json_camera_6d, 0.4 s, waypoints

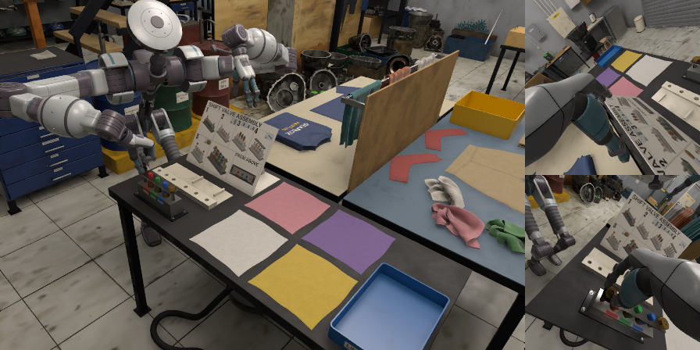R -468 -32 1513, -5 84 53, 65 -37 66, 0, tips 8 43 154, 37 73 155, 9 55 87. L -81 -325 1624, -5 84 53, -54 -47 69, 119, tips 22 14 152, 30 -130 154, 6 -130 154. Base. Camera 941, 5 -84 -53
{"right": {"position": [-0.468, -0.032, 1.513], "rotation": [-0.757, -0.383, 0.530, 0.652, -0.375, 0.660], "gripper": 0.000, "thumb": [0.008, 0.043, 0.154], "index": [0.037, 0.073, 0.155], "middle": [0.009, 0.055, 0.087]}, "left": {"position": [-0.081, -0.325, 1.624], "rotation": [-0.838, 0.253, -0.483, -0.543, -0.473, 0.694], "gripper": 0.119, "thumb": [0.022, 0.014, 0.152], "index": [0.030, -0.130, 0.154], "middle": [0.006, -0.130, 0.154]}, "base": [0.000, 0.000, 0.000]}

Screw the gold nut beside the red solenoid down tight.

{"right": {"position": [-0.468, -0.032, 1.514], "rotation": [-0.756, -0.383, 0.530, 0.652, -0.375, 0.659], "gripper": 0.000, "thumb": [0.016, 0.047, 0.153], "index": [0.032, 0.070, 0.154], "middle": [0.009, 0.055, 0.086]}, "left": {"position": [-0.081, -0.325, 1.624], "rotation": [-0.839, 0.253, -0.482, -0.542, -0.473, 0.695], "gripper": 0.119, "thumb": [0.022, 0.014, 0.152], "index": [0.030, -0.130, 0.154], "middle": [0.006, -0.130, 0.154]}, "base": [0.000, 0.000, 0.000]}
